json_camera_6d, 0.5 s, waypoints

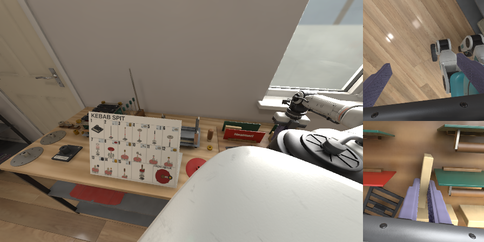R 533 105 682, 0 79 62, 97 16 -20, 15. L -311 277 -36, 0 79 61, 61 -48 62, 128. Base. Head -52 38. Camera 562, 0 -79 -61
{"right": {"position": [0.533, 0.105, 0.682], "rotation": [0.255, -0.595, 0.763, 0.967, 0.157, -0.200], "gripper": 0.015}, "left": {"position": [-0.311, 0.277, -0.036], "rotation": [-0.789, -0.376, 0.486, 0.614, -0.483, 0.624], "gripper": 0.128}, "base": [0.000, 0.000, 0.000], "head": [-0.909, 0.658]}

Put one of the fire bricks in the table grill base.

{"right": {"position": [0.528, 0.036, 0.630], "rotation": [0.246, -0.597, 0.763, 0.969, 0.151, -0.194], "gripper": 0.000}, "left": {"position": [-0.312, 0.277, -0.036], "rotation": [-0.789, -0.376, 0.486, 0.614, -0.483, 0.624], "gripper": 0.128}, "base": [0.000, 0.000, 0.000], "head": [-0.909, 0.658]}
